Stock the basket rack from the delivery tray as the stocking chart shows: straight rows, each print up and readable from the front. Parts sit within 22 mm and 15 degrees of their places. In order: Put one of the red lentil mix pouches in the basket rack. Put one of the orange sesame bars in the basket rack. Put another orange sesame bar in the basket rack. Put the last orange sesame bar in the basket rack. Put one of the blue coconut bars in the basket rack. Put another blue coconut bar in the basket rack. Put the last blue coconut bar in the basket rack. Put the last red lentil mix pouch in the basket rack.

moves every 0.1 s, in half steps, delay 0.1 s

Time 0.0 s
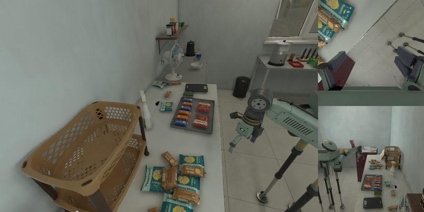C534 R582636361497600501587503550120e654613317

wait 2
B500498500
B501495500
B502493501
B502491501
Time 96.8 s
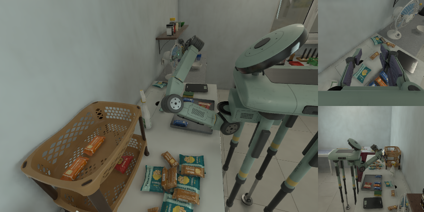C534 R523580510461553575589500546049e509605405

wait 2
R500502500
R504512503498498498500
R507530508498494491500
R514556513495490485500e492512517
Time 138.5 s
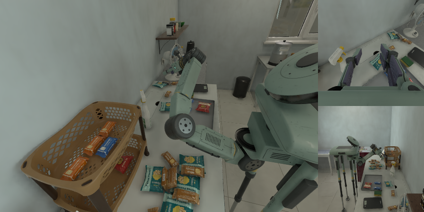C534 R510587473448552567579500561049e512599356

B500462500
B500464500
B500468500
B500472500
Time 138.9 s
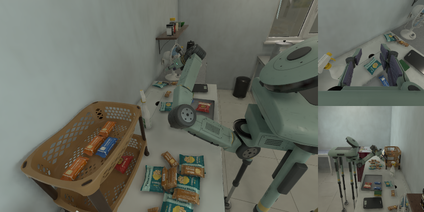C534 R514587488448552567579500561049e517599372

B500477500
B500481500
B500485501
B500490500
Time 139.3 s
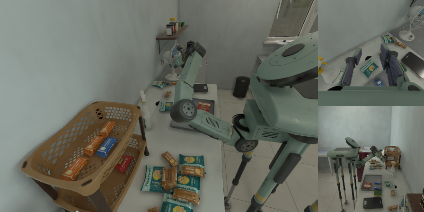C534 R516587497448552567579500561049e519599382

hold
hold
hold
hold
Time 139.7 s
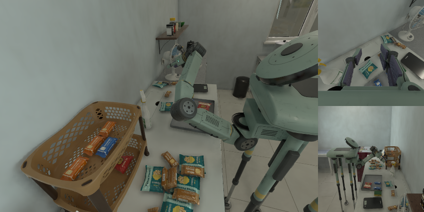C534 R516587499448552567579500561049e520599384

hold
hold
R502506500500498498500
R505526503499496494500
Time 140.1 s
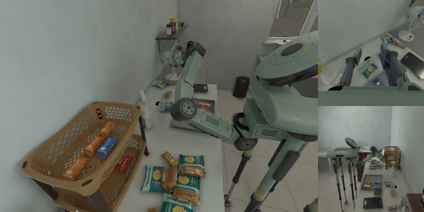C534 R517587499448552567579500561049e520599384

R511558506498490489500e491516514
R521590508497484483500e485526523
R531618510496480479500e481534533
R542640507497474477500e480540539
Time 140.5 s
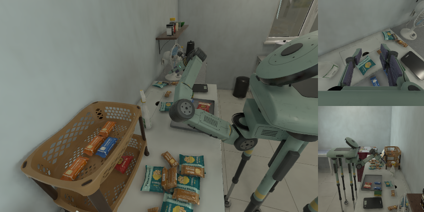C534 R520601500447558562573493568049e518602386

R549650498497472477500e481546543
R557656489497470477500e482550547
R561650482499470477500e484550548
R564636477502470482500e486548546
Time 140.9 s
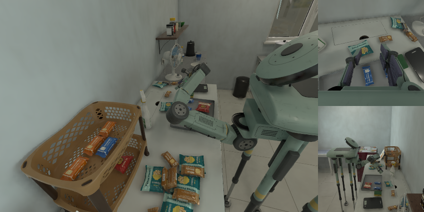C534 R530632499446567551556484581049e514612395

R559616471503474484500e493544543
R553596472502480488500e494540538
R542574476502484490500e496532530
R528548481501490494500e498522520
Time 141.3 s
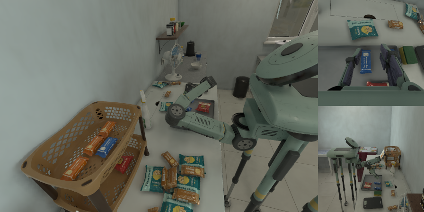C534 R542654494445571543540477589049e512621403

R515524489501494496500
R505508497
hold
hold
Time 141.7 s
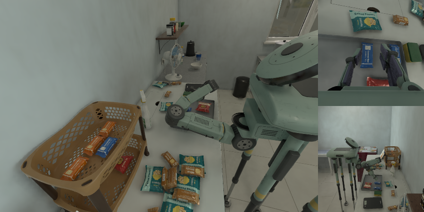C534 R544659492445572542536475590049e512624406

hold
hold
hold
R500498498
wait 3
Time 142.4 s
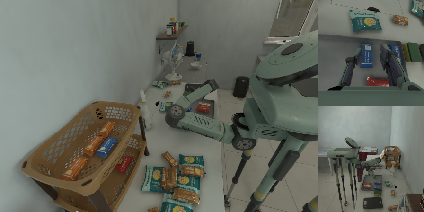C534 R545659492445572542536475590049e512624406

R493520503e500490490
R489540506500502500500e503482484
R487556505e499496487
R491556504500502500500
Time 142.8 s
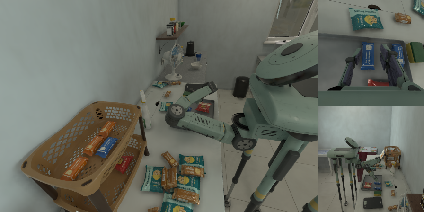C534 R543664493445572542537476590049e512622404

R493550503
R498538502
R500520498
hold
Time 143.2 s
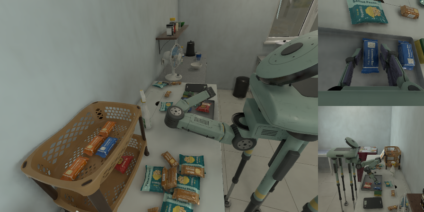C534 R542673493445572542537476590049e511625404

hold
hold
R500500502498500500482
hold
hold
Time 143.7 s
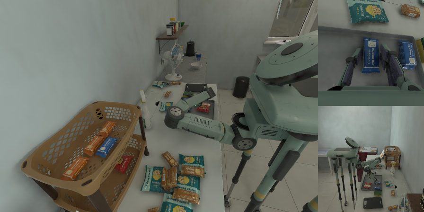C534 R542674493445572542537476590047e511626404

hold
hold
R500500500500500500497
hold
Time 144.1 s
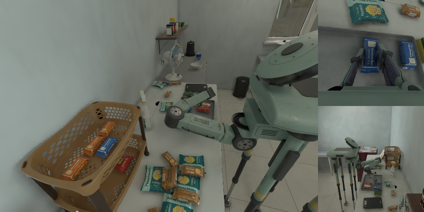C534 R542674493445572542537476590032e511625404

hold
R500490500
R500472498
R500448498
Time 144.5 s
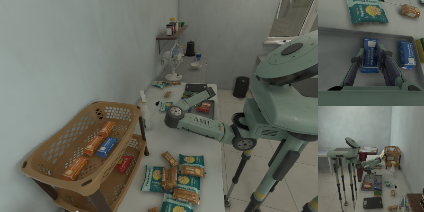C534 R542672493445572542537476590031e511625404

R502430498
R504422499
R507430497
R505448495
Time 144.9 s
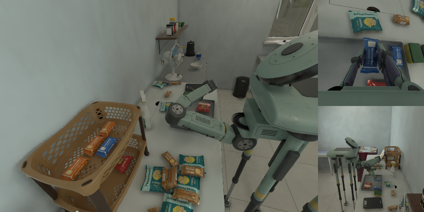C534 R543658493445573542537476590031e512620403

R502476498
hold
hold
hold
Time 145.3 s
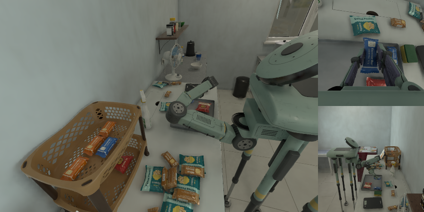C534 R543654492445573542537476590031e513617403

hold
hold
hold
R500502498
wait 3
R493476486
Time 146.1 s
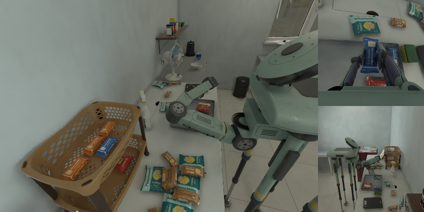C534 R543654492445572542537476590031e513617403

R484450470502500500500
R475426454
R470418449
R465410444
